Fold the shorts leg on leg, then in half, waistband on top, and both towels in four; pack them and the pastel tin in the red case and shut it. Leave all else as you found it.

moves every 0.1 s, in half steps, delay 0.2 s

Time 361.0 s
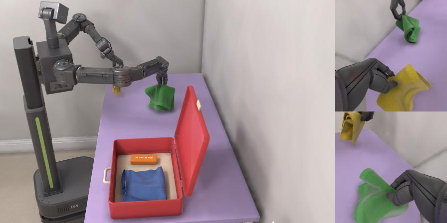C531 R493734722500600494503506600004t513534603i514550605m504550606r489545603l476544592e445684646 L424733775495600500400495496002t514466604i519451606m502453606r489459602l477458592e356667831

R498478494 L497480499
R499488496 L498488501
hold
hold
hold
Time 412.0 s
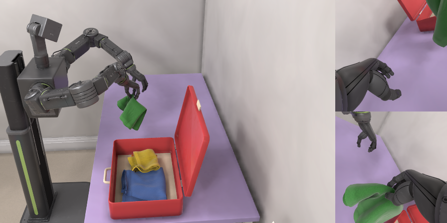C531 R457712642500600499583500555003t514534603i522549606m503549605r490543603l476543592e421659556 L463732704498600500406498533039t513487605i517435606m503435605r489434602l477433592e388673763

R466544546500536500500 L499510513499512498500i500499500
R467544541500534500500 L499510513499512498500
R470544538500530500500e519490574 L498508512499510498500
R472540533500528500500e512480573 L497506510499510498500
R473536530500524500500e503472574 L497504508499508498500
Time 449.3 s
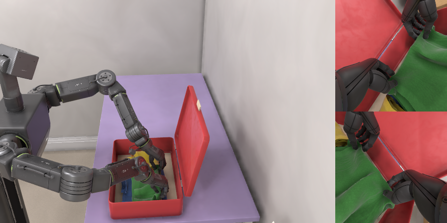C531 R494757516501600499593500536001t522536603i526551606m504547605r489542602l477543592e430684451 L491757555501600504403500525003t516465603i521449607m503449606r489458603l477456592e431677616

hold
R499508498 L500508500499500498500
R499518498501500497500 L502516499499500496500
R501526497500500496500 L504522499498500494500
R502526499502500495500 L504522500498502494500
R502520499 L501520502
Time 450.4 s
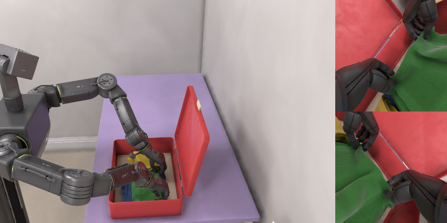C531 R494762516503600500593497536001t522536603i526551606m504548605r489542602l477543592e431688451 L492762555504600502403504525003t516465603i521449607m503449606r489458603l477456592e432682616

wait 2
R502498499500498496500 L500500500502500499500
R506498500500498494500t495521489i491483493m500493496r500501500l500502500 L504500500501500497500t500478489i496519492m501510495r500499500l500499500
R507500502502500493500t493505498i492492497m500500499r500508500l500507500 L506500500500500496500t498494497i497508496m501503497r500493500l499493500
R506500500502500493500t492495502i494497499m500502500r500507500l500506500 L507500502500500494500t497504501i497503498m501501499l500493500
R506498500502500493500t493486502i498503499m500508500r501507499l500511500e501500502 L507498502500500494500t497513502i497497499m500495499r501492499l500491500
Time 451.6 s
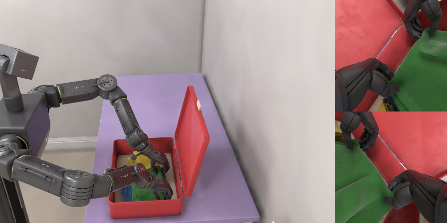C531 R497762516510600501592490537024t511520605i517557605m504557605r489556602l477557592e430689451 L495762555510600502404509525025t512480605i517443605m503443605r490444602l477442592e432684616

R509482501502500493500 L507484502t500499500
R509476501502500493500 L509478501498502494500e501492497
R506470500502500495500t500501500 L506470500e499482498
R503462501 L502462499e497472499
R496448500 L496448500499500498500
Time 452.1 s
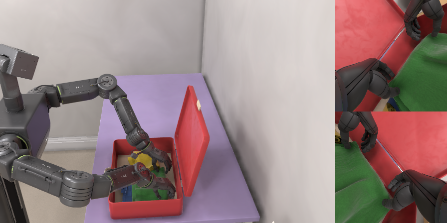C531 R500759516514599503592486537029t512519605i517560605m503560605r489560602l477562592e430689450 L497759555513599500404513526028t512481605i518440605m503440605r490440602l477439592e431682617

R487438501 L487440501l500499500
R483444500 L483444505500498500500
R482456503499498503500t500499500i500501500l500501500 L480454510501498502500t500501500r500499500
R482464503500498504500e497472499 L478460515500498504500
R480464504498496507500m500501500r500501500e498470501 L476460520498496507500i500499500m500499500r500499500l500499500
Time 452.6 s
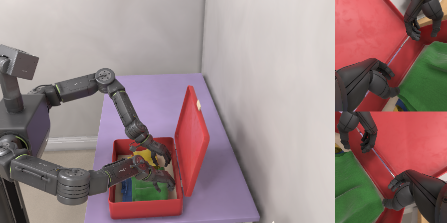C531 R498749516514599503592486537028t513519605i517560605m503560605r489560602l477562592e429683448 L495749555514599500404514525028t512481605i518440605m503440605r490440602l477438592e430675619

R476460505498496507500t500499500e495466498 L472454526499496509500t500501500
R471456507498496507500t500499500i500501500m500501500r500502500l500501500 L465452531499494509500t500501500i500499500m500498500r500499500l500498500
R465454510498496507500r500501500 L458450536499494509500t500501500i500499500m500499500l500499500
R461452511497494510500t500499500i500501500m500501500r500501500l500501500 L456450541499494509500t500501500i500499500m500499500r500499500l500499500
R460452514497494510500t500499500 L454452546500494511500t500501500i500499500r500499500
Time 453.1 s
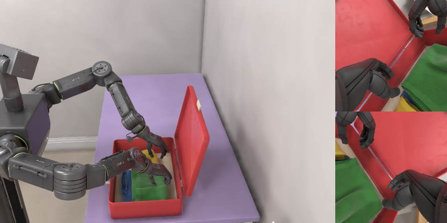C531 R493741517509600503592490539031t512518605i517561605m503561605r489562602l477563592e427677446 L490740560509600500403509522031t512482605i518439605m503438605r490438602l477436592e425668625

R456454515497494510500t500498500i500501500m500501500r500501500l500501500 L453454549501494513500t500502500i500499500m500499500r500499500l500499500e461466543
R455458518496494510500 L450458552501494513500r500499500e459468542
R454460518496494510500i500501500m500501500r500501500l500501500 L450462552502494510500i500499500m500499500r500499500l500499500
R454464520496494510500 L452466551502494510500
R455468522495496509500i500501500m500501500r500501500l500501500 L454470553502494510500i500499500m500499500r500499500l500499500
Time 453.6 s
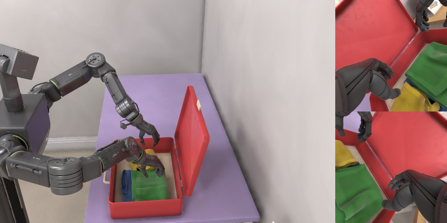C531 R485732520503600501590497543034t512516605i517562605m503562605r489563602l477564592e425671446 L480731570502600500402502518034t512484605i518438605m503437605r490437602l477435592e417662635

R458472523497496508500e501476513 L457474549501494508500
R461476522497496508500e501476513 L462480545501496508500
R466480518 L467484537502496506500
R474484515498498505500 L473488530502498506500
R482490509 L482492520501498504500
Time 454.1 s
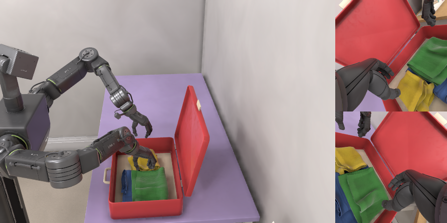C531 R476727524497600498589503546035t512516605i517563605m503563605r489564602l477565592e425666447 L472726580496600501401496514035t512484605i518437605m503436605r490436602l477435592e408660643

hold
hold
hold
hold
L493506503501500497500i500501500m500501500r500501500l500501500
L488514509502500493500t500499500i500500501
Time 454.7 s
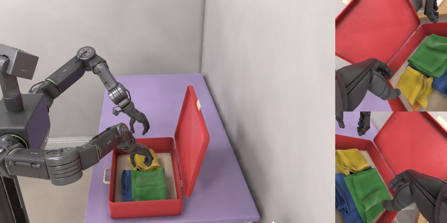C531 R474725525496600497589505546035t512516605i517563605m503563605r489564602l477565592e425665448 L470725583495600501401495513035t512484605i518437605m503436605r490436602l477435592e406660645

L482526516502502488500i500501500e489528522
L478534520500502485500r500502500l500502500e484542530
L474544521502504482500t500499500i500502500m500502500e483552533
L473550524503504480500t500498500i500502500r500502500l500502500
L474556521505504479500t501494499i500503500
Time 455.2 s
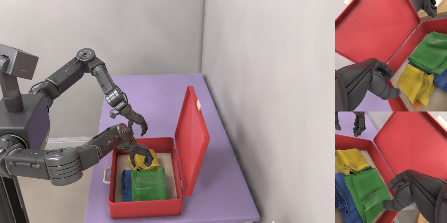C531 R474725525496600497589505546035t512516605i517563605m503563605r489564602l477565592e425665448 L467730586502600502401502514033t512483605i518438605m503438605r490438602l477437592e404665650

L476560520504504477500t500498500m500502500r500501500l500501500e480568531
L481564516503504480500t500495499i500504499r500501500
L486566514501504480500t500501500i500501500m501500500l500501500
L489566511500502485500m500501500
L490564508501502487500t500501500r500501500
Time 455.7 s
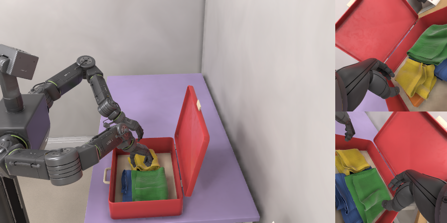C531 R474725525496600497589505546035t512516605i517563605m503563605r489564602l477565592e425665448 L464743590517598504403516517024t513478604i518442605m503440605r490440602l477438592e400678656

L491558506t500501500
L495552504502500493500e503546501
L496544501500500494500
L496536501500500494500
L496522501
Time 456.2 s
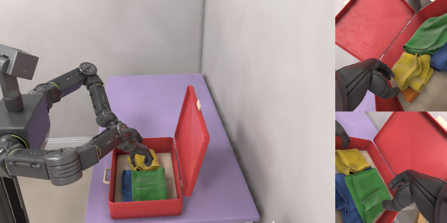C531 R474725525496600497589505546035t512516605i517563605m503563605r489564602l477565592e425665448 L463755591524597504404522518026t513480604i518441605m503441605r490441602l477439592e400687657

hold
L497504499
hold
hold
hold
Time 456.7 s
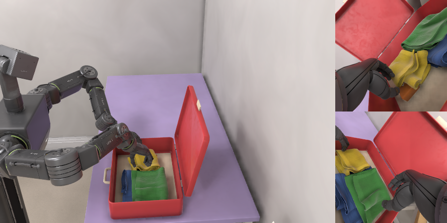C531 R474725525496600497589505546035t512516605i517563605m503563605r489564602l477565592e425665448 L463758591525597504405524518026t513480604i518441605m503441605r490441602l477439592e400690657

hold
L498506494
L497514488
L499522487
L498522490
L498520494
L499514496
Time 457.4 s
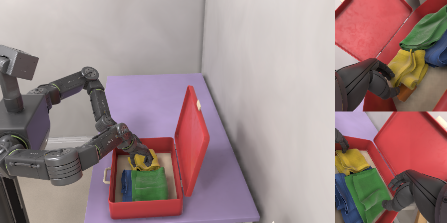C531 R474725525496600497589505546035t512516605i517563605m503563605r489564602l477565592e425665448 L463761590525597504405524518026t513480604i518441605m503441605r490441602l477439592e402691655

L497510499
hold
hold
hold
L499500498t500498501i500502500m500503500r500502500l500503500
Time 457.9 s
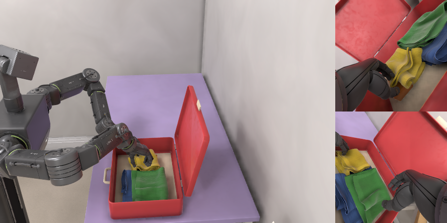C531 R474725525496600497589505546035t512516605i517563605m503563605r489564602l477565592e425665448 L463763590526597504405524518026t513480604i518442605m503441605r490441602l477439592e402693655

L501500497503500501500t500498500m500501500r500506500l500506500
L504500499t501491498i500506499m500503499r500506500l500507500
L504498499t500496500i500505500m500504500r500503500l500503500
L504498499500500500500t500497500i500505500m500504500r500503500l500503500
Li500505500m500504500r500504500l500504500
L501500497t500497500i500505500m500505500
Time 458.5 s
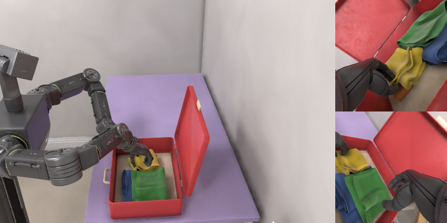C531 R474725525496600497589505546035t512516605i517563605m503563605r489564602l477565592e425665448 L463763589525597505405524518016t513475604i517447606m503446605r490447602l477445592e403692654

L503500497i500506499r500505500l500505500
L504500499t500497500i500506499m500505500r500505500l500506500
L504500499t499497500i500506499m500505500r500505500l500506500
Lt499496500i500505500m500505500r500505500l500506500
Li500505500m500505500r500505500l500506500
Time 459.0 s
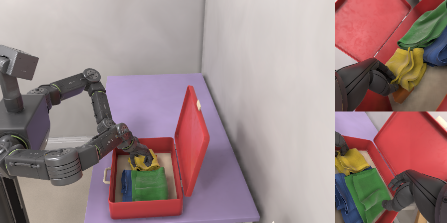C531 R474725525496600497589505546035t512516605i517563605m503563605r489564602l477565592e425665448 L464763589525597505405524518007t513472604i518453605m503453605r490454602l476454592e403692654

Lt500495500i500506499m500506500r500505500
Lt500495500i500507498m500506499r500504500
Lt500493500i500507498m500506499
Lt501492497i499505498m501504498
Lt502482494i499511496m501507497
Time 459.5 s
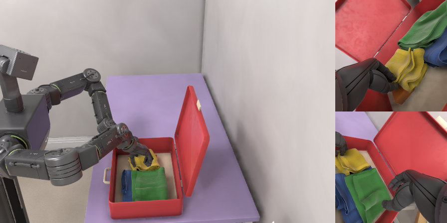C531 R474725525496600497589505546035t512516605i517563605m503563605r489564602l477565592e425665448 L464763589525597505405524518001t512471606i518456606m503458607r490461603l476460592e404692654

Lt503474489i498515494m501510495
Lt503473488i498516493
hold
hold
hold
L496494500
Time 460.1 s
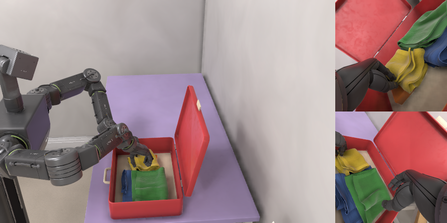C531 R474725525496600497589505546035t512516605i517563605m503563605r489564602l477565592e425665448 L464763589525597505405524518000t513468605i518457606m502460606r490461602l476460592e404692654

L494488500i498516493
L491482499
L488480498
L485480495
L481484495e498490501
L478490494
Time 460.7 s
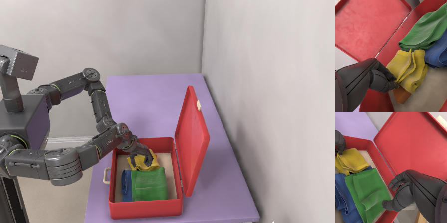C531 R474725525496600497589505546035t512516605i517563605m503563605r489564602l477565592e425665448 L463760589525597505405524518000t513468605i517456606m502460606r490461602l476460592e402691655

L476494494
L476498494
L476500494
L481502495
L483502496
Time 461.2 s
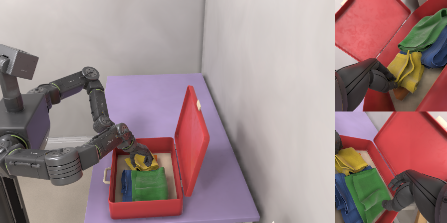C531 R474725525496600497589505546035t512516605i517563605m503563605r489564602l477565592e425665448 L459759588525597505405524518000t513468605i517456606m502460606r490461602l476460592e401691655

hold
hold
hold
hold
R497502503502496499500i500499500m500499500r500499500 L499494498499500503500
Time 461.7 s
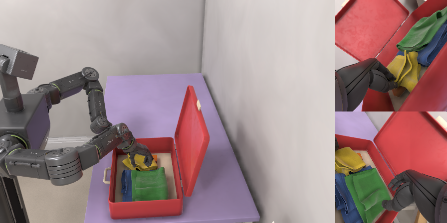C531 R474725525496600497589505546035t512516605i517563605m503563605r489564602l477565592e425665448 L457759587525597505405524518000t513468605i517456606m502460606r490461602l476460592e401691656

R497504510504494499500l500499500 L502488499
R496508517506490500500 L504482500500500504500
R495512521506488500500t500502500i500499500 L507478502498500505500
R496516527508486499500t500501500 L511474500498500505500
R495518530510484498500m500499500r500499500 L513470501497500508500
R496520534510482498500 L516468502497500508500
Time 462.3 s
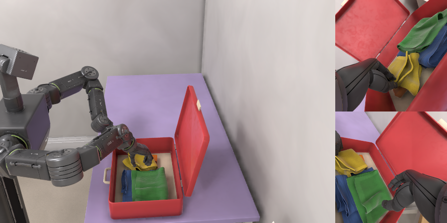C531 R474727528496600500586503551033t512517605i517562605m503562605r489563602l477564592e426667448 L458757588522597504404521518000t513468605i517456606m502460606r490461602l476460592e401689656

R495520536512482497500l500499500 L519466503497498508500
R496522538513480499500 L521466505497498508500e503472497
R496522538513480499500t500501500i500499500 L521468505497500508500e503470497
R495522536513480499500 L521470505495500509500
R494520535512482497500m500499500r500499500 L523472504497500508500
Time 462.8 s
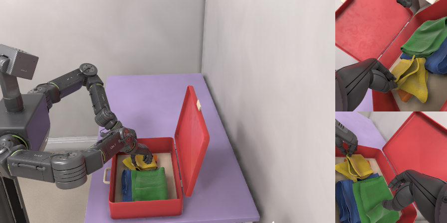C531 R474731536496600507579499561032t512517605i517562605m503561605r489562602l476563592e428672451 L461751588517599502403516517000t513468605i517457606m502460606r490461602l476460592e400684656

R495518532510484498500 L520474503497500508500
R496516527510486498500 L520476503496500506500
R496512523508488499500 L516480502
R497510519506490500500e506508510 L513484501497500503500
R496506512 L509490501
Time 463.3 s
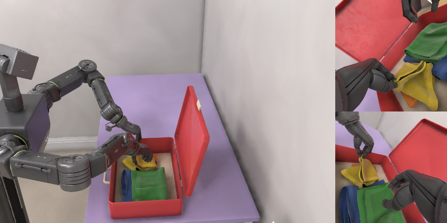C531 R473735543496599514571493570030t512518605i517561605m503561605r489561602l476563592e431676453 L466746589511599499402512517000t513468605i517457606m502460606r490461602l476460592e401680656

R496502506502496499500 L504494499
hold
hold
hold
hold
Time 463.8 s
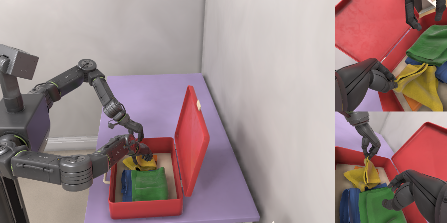C531 R473736545496599516568492573030t512518605i517561605m503561605r489561602l476563592e431676454 L468744589510599498402511517000t513468605i517457606m502460606r490461602l476460592e401680655

R496502506502502499500
R493502514501504497500m500501500r500501500
R488506524503508497500
R487508531502510495500t500499500i500501500l500501500
R484512536504512494500
R484516541503514492500i500502500m500501500r500501500
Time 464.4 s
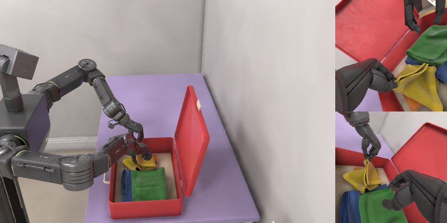C531 R472737548498599517570490570031t512518605i517561605m503561605r489562602l476564592e432677456 L468744589510599498402511517000t513468605i517457606m502460606r490461602l476460592e401680655

R483520543503516492500t500499500i500501500
R483524545503516492500t500499500i500501500m500502500r500502500l500501500
R485528545505518491500m500501500r500501500
R486530546504518490500t500499500i500501500m500501500r500501500l500501500
R489534543506518489500e512546542
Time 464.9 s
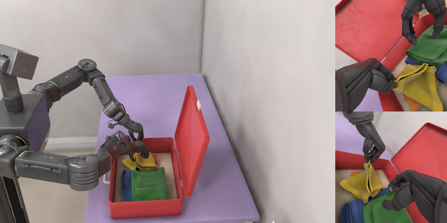C531 R469742557504598519577485562034t512516605i517563605m503563605r489564602l476565592e435684462 L468744589510599498402511517000t513468605i517457606m502460606r490461602l476460592e401680655

R491536542507516491500
R493540537505514491500
R494544535504512494500
R497546525502510495500
R498544518502508495500
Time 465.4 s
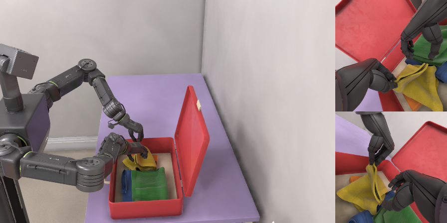C531 R468750566512597521582478553035t512516605i517563605m503564605r489564602l476565592e437693471 L468744589510599498402511517000t513468605i517457606m502460606r490461602l476460592e401680655

R498542512
R498538507
R499532503
R498526501
hold
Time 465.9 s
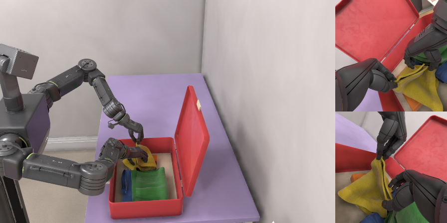C531 R468758569515597521583476550035t512516605i517563605m503564605r489564602l476565592e437701474 L468744589510599498402511517000t513468605i517457606m502460606r490461602l476460592e401680655

R499508498
hold
hold
hold
R499500498t500502500i500497500m500497500r500497500l500499500
R499502498t501505499m500498499r500494500l500494500
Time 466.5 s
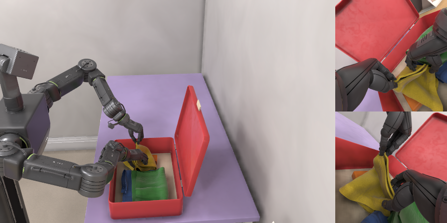C531 R469760569515597521583476550035t512516605i517563605m503563605r489564602l476565592e437703475 L468744589510599498402511517000t513468605i517457606m502460606r490461602l476460592e401680655

R500502500t500502500i500498500m500498500r500499500l500499500
R500502500t500504500i500495500m500495500r500495500l501496500e501496504
R500502500i500495500r500495500l501496500
R502502499t500504500i500495500m500495500
Rm500499500r500496500l500495500
Rt501511497i500494498m500497499r500495500l500494500
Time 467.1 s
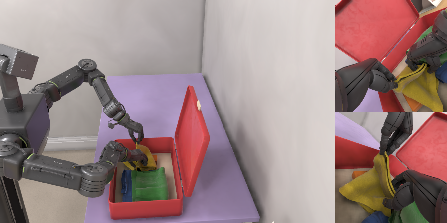C531 R469761569515597521583476550023t512521604i517557605m503557605r489556602l477559592e437703475 L468744589510599498402511517000t513468605i517457606m502460606r490461602l476460592e401680655

Rt502519494i500490497m500495498l500494500
Rt502520493i500489497m500494498r500497500
Rm500495499r500498500
R499498498i499492497m500496499r500497500l500498500
Rt501512495i499491497m500496499r500497500l500498500
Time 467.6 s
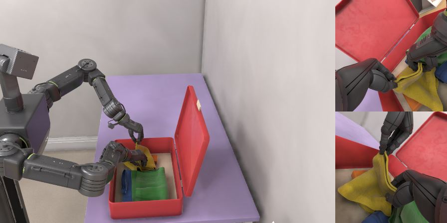C531 R469761569515597521583476550004t514534601i518550604m503551604r489550602l477552592e437703475 L468744589510599498402511517000t513468605i517457606m502460606r490461602l476460592e401680655

Ri499490497l500497500
Rt501513495m501496499r500498500
Ri500489497
Ri500489496m500496499r500498500l500499500
Rt502514494i500488496m500495499l500498500
hold
Rt501515494r500499500
Ri499488496m500495498r500499500
Rt501516493i499487495l500499500
Rr500499500
Rm501494498r500499500
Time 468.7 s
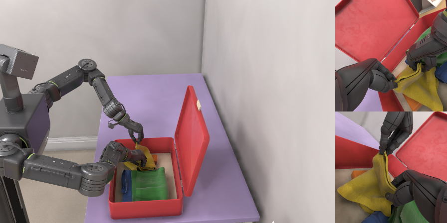C531 R469761569515597521583476550002t514534603i517550605m504548605r489544602l477546592e437703475 L468744589510599498402511517000t513468605i517457606m502460606r490461602l476460592e401680655

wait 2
R501492497 L500496500
R502484495501500502500 L502492499500502500500
R504476494l500499500 L504488500498504501500
R505470491501500502500 L506486500498506501500
R505466491500500504500 L506484500496506501500
R505462491 L507482502496508501500
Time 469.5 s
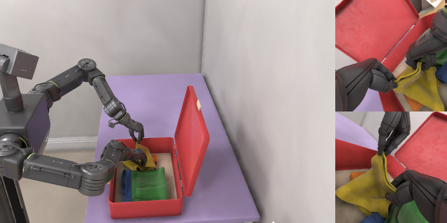C531 R470758569514597522584477549002t514534603i517550605m504548605r489544602l477545592e437701474 L468743590510599497402510518000t513468605i517457606m502460606r490461602l476460592e400679656

R505458491500502504500 L507478502496508501500
R507456491498502505500e504462499 L507476502496510500500
R507450491e504458499 L507474502496510500500
R507446491498502505500e503452497 L507470502496510500500
R505444491498502505500 L504468500496510501500
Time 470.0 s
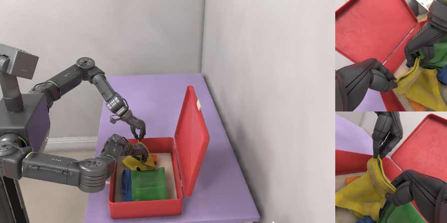C531 R472750567511597521585480549002t514534603i517550605m504548605r489544602l477545592e438694473 L470739590509599494403510524000t513468605i517457606m502460606r490461602l476460592e399677656

R503440492498502507500 L504464499494510502500
R502436493498502507500 L501458497494510502500
R500432494498502507500 L501454497497508503500
R498428494496502506500 L499446498497508503500e493474498
R498422494496502506500 L499442498497506503500
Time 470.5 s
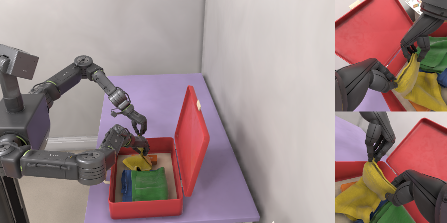C531 R473738566507598519586484548002t514534603i517550605m504548605r489544602l477545592e438685472 L471732590507599490405510530000t513468605i517456606m502460606r490461602l476460592e397675657

R496420495496502506500r500499500e494444502 L499436496497508503500
R496420495497504508500e493444505 L499434496497508503500
R496422495497504508500t502517493 L499432496498508505500
R496424495495504509500 L499432496498508505500
R497424493 L498432494
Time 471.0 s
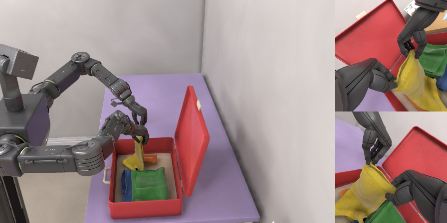C531 R472723565503599516588490546002t513534603i517550605m504548605r489543602l477545592e437674472 L471719590504599488407508535000t513468605i517456606m502460606r490461602l476460592e395670657

R495424493498500505500i500486495 L496432495499504503500
R494424491498500505500 L493430492499502503500
R492424490i499486495 L492428490501502504500
R489426489t501518492m500494497e488462498 L489430489e502468488
R489434487499500503500i498486495l500499500e488464496 L489434487501500504500
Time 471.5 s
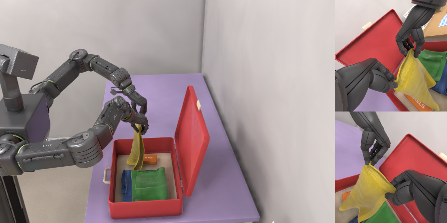C531 R472708564499599514589494546003t514534603i519549606m504548605r489543602l477545592e435667472 L471706589501599487407506537000t513468605i517456606m502460606r490461602l476460592e394666656

R488442485 L488442485
R488454485499500503500r500499500 L489452483501500502500
R489468483m500494498 L488466481
R490478480 L490480480
R493488483 L492490484501500502500
